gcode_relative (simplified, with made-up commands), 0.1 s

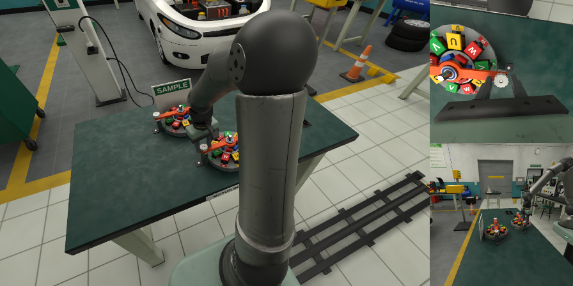R 454 -32 105, 0 0 -100, -20 98 0, 41. Camera 4 119 672, 60 -26 -76, -40 -91 0

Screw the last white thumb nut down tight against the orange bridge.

G91 G1 X0.0 Y0.1 Z4.0
